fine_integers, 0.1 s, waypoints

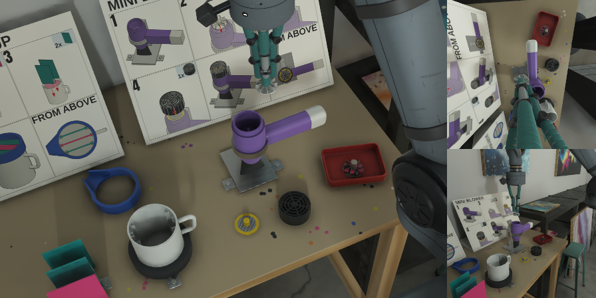R 602 94 213, 0 0 -100, -79 -61 0, 10. Camera -67 371 938, 60 -16 -79, -38 -92 -9
60168,9404,21286,28181,-13836,88,1043

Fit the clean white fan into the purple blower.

57321,13181,21706,29343,-11056,-90,0
